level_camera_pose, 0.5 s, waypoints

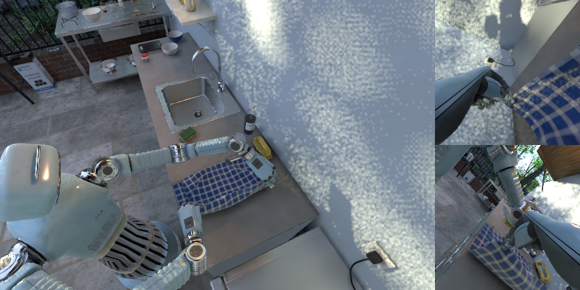R -148 852 275, 9 96 28, -37 -23 90, 0, tips 18 78 126, 19 90 126, 7 72 70, -10 65 58, -22 63 51. L 209 853 423, 37 90 22, -58 4 81, 0, tips 18 -79 127, 21 -93 127, 7 -74 68, -10 -65 58, -22 -63 51. Camera 1885, -3 80 60, 100 3 0
R463713319509596528463477590000t500500500i500500500m500500500r500500500l500500500 L552713356537590522442504581000t500500500i500500500m500500500r500500500l500500500

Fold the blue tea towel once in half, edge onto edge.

R470733300507595530465474590000t501521490i505478490m500499498l500500499 L560732337536590525442500582000t500475488i502525489m500503500l501501499
